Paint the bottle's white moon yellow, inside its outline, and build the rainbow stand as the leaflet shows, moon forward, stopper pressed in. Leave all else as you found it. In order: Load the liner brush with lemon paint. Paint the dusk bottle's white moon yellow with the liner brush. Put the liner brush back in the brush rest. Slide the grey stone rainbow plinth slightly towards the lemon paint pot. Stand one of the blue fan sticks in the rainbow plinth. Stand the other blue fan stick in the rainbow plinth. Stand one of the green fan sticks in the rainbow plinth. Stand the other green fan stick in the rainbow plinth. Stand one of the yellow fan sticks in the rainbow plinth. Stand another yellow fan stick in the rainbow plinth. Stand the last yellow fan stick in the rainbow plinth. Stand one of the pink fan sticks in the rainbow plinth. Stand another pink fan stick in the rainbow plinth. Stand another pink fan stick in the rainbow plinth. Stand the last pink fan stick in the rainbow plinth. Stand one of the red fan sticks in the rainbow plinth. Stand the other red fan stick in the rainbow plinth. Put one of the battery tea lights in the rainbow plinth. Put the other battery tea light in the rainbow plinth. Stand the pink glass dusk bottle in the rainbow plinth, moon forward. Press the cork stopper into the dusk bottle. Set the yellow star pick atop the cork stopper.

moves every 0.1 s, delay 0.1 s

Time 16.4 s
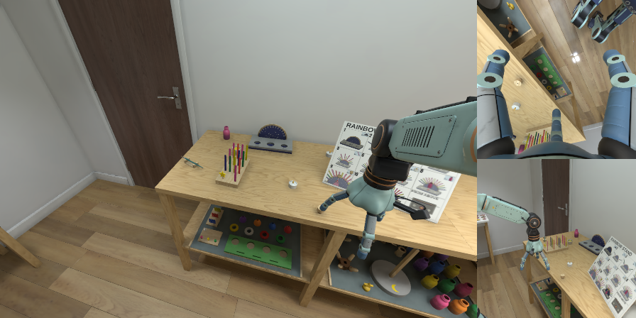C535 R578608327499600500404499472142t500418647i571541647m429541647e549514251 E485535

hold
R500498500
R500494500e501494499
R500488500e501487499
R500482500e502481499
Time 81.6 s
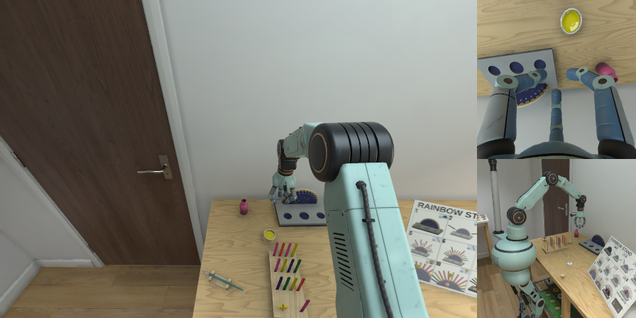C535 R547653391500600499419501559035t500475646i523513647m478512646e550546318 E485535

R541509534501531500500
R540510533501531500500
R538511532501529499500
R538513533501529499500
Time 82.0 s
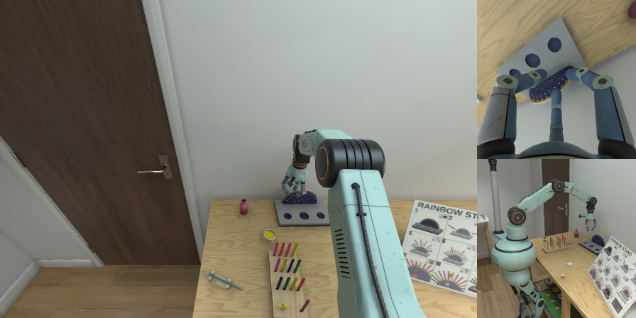C535 R566657407500600499459500591035t500475646i523513647m478513646e559560328 E485535

R531512528501524500500
R522509521501517500500
R512505512501510500500
R504502504
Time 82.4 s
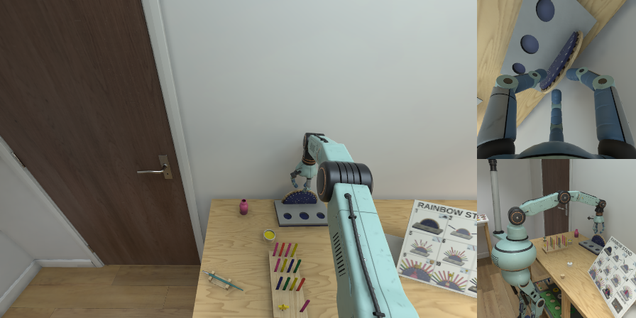C535 R580662419500600499494501600035t500475646i523513647m478513646e566581335 E485535

hold
hold
hold
hold
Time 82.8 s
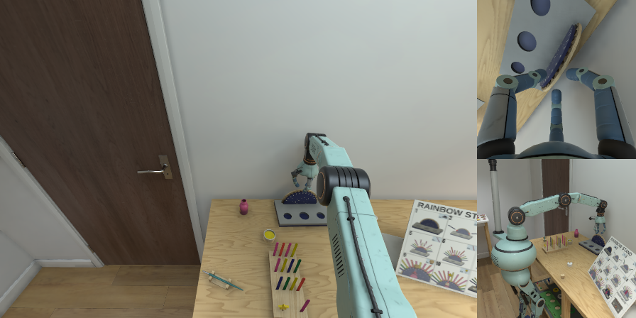C535 R581662420500600500497500600035t500475646i523513647m478513646e567583336 E485535

hold
hold
R501508501500501500500
R501515502
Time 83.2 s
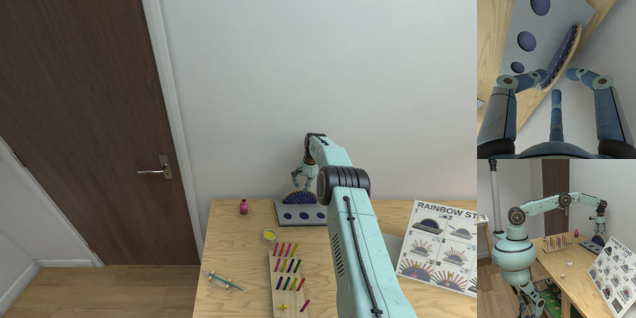C535 R581662420500600500497500600035t500475646i523513647m478513646e567583336 E485535

R501519502
R501518501
R501517500
R500514500
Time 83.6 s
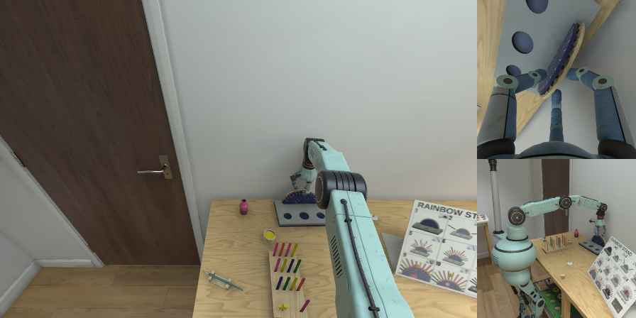C535 R581669421500600500497500600035t500475646i523513647m478513646e567588337 E485535

R500508500
hold
R500500500
Rt500505500i495498500m504498500
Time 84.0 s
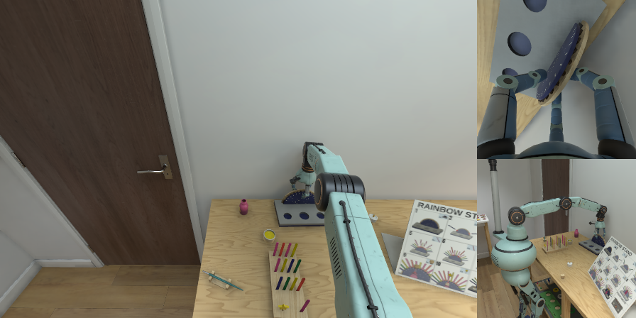C535 R581673421500600500497500600035t500475646i523513647m478513646e567590337 E485535

hold
Rt500505500i495497500m504498500
Rt500505500i499499499m504497500
Rt500504500m504497500
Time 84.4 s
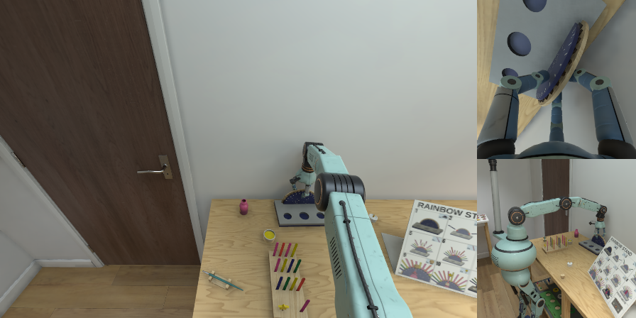C535 R581673421500600500497500600027t500480646i519511647m481512647e567590337 E485535

Rt500505500m504497500
Rt500499500m505496500
Rt500499500m505496499
Rm506495499
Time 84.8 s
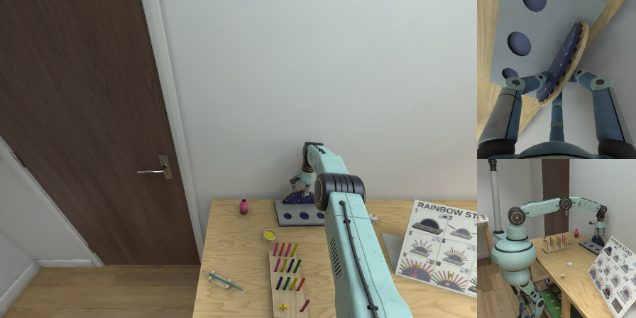C535 R581673421500600500497500600024t500483647i519512646m484511648e567590338 E485535

Rm506494499
Rm506494499
Ri501500500m507494498
Rm508493498
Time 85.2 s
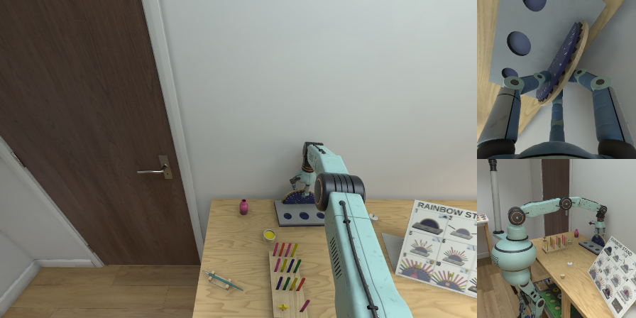C535 R581673421500600500497500600022t500482647i519511646m487510649e567590337 E485535

hold
hold
Rt500510496i488493495m514488490
Rt500520490i477487487m525482479
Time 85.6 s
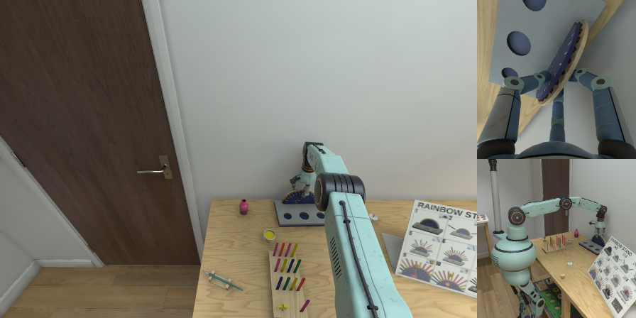C535 R581673421500600500497500600021t500481647i520511646m491509649e567590337 E485535

Rt500525485i472483480m531477471
Rt500525485i481485485m523478477
Rt500525485i483484487m522477478
Rm521477478
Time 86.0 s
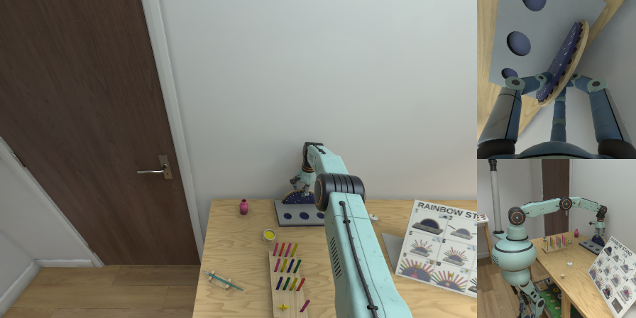C535 R581673421500600500498500600009t500484646i510509642m499509645e567590337 E485535

Rt500525485m521476478
hold
Ri484483486m520475478
R500499498
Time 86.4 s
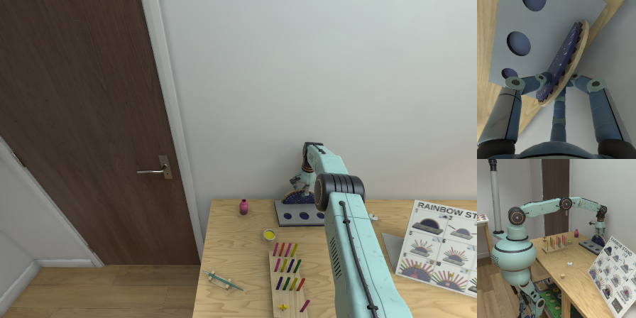C535 R581673421500600500498500600009t500484646i509509643m499509645e567590337 E485535

R502499494500501500500
R504499489500502500500i485482487m520475479
R505499485499503500500t500526483m519474479
R506499483499504500500
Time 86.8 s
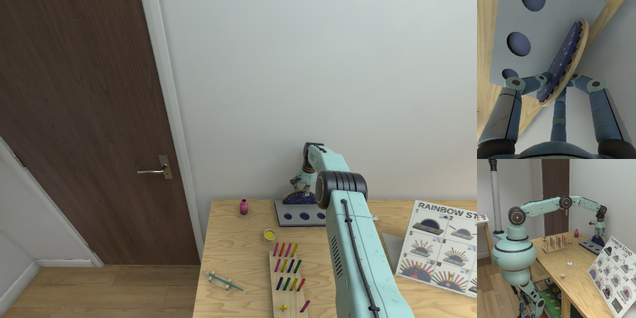C535 R582673420500600501499499600010t500485646i510510643m499509645e567586336 E485535

R507499482499503500500
R508499482499503500500
R508499482499503500500t500526483m517472479
R507500482499503500500t500525484i485481487
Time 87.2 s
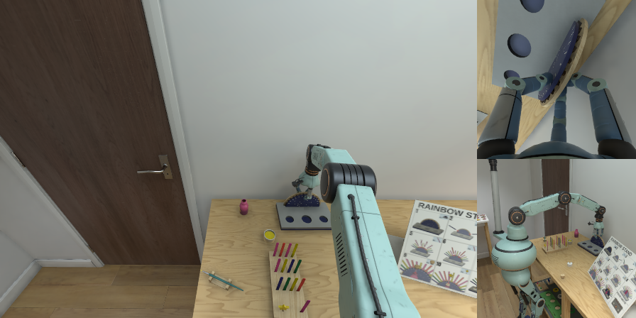C535 R584673415500600501505499600010t500486645i510510643m499510645e568579334 E485535

R505500487t500527483m516471480
Rt500525484
Rt500524485i486481487
hold
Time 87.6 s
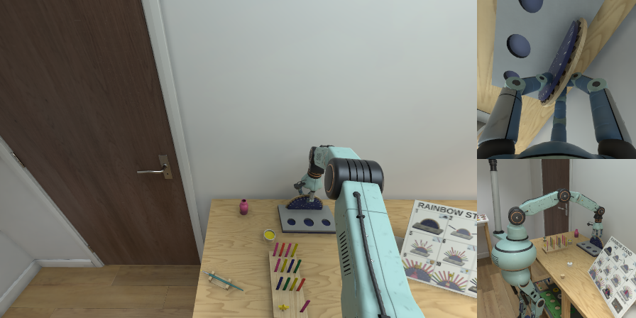C535 R585673411500600501508499600010t500486645i510510643m499510645e569575333 E485535

Rm515471480
R501499496
Rt500525484i487481488m514471481
hold
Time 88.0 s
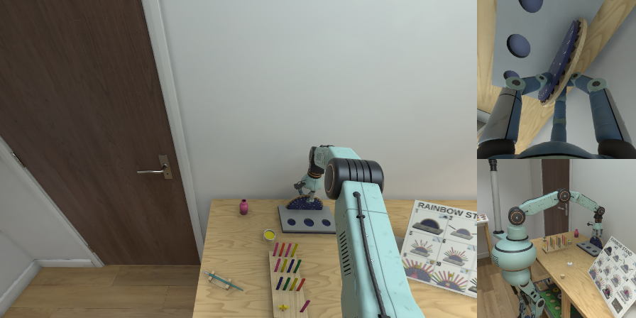C535 R585673411500600500508500600010t500485645i510509643m499509645e569575333 E485535

hold
Ri488481488m513470481
hold
hold
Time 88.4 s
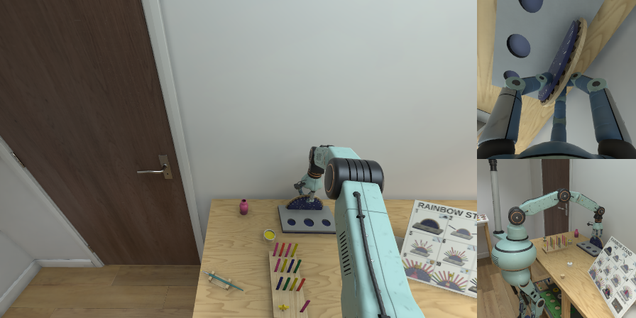C535 R585673411500600500508500600010t500485645i510509643m499509645e569575333 E485535

Ri488481489m512470482
hold
hold
hold
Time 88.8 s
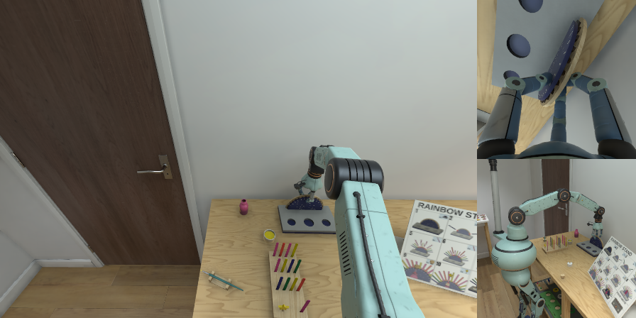C535 R585673411500600500508500600010t500485645i510509643m499509645e569575333 E485535

Rt500526483i489480489
hold
hold
hold
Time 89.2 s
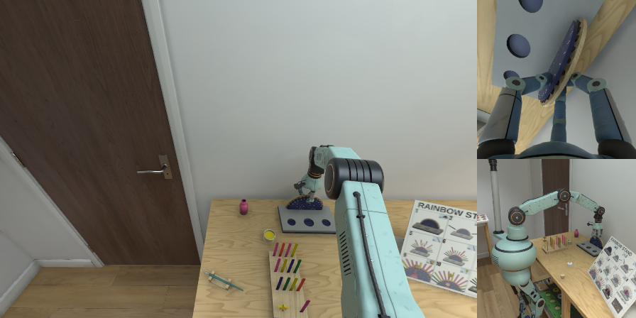C535 R585673411500600500508500600010t500485645i510509643m499509645e569575333 E485535

hold
Ri490479489m511470483
hold
hold
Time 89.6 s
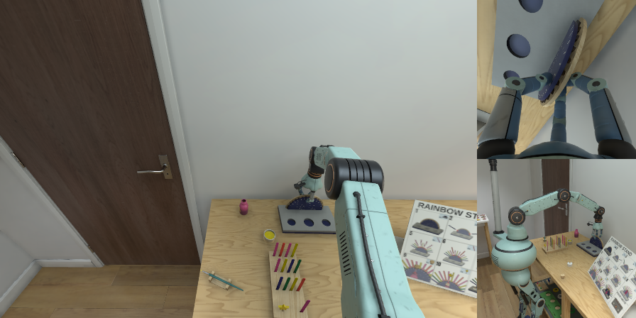C535 R585673411500600500508500600010t500485645i510509643m499509645e569575333 E485535

hold
hold
Ri491478489m511471484
hold
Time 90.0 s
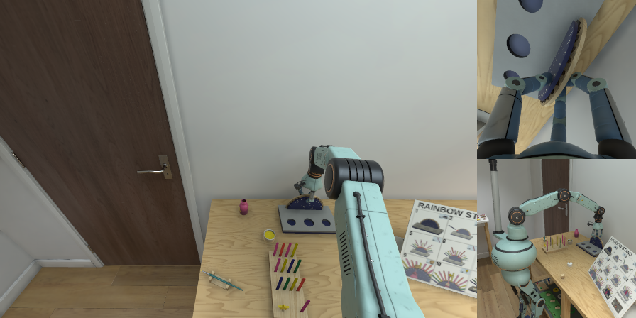C535 R585673411500600500508500600010t500485645i510509643m499509645e569575333 E485535

hold
hold
hold
hold
